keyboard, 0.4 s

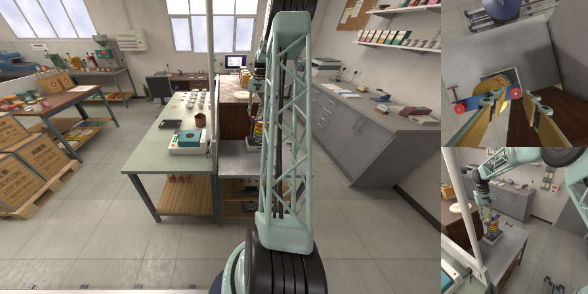R 247 486 995, 0 100 0, -91 0 40, 45. Base. Camera 805, 0 63 78, 100 0 0

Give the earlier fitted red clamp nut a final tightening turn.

> a3 f18 q9
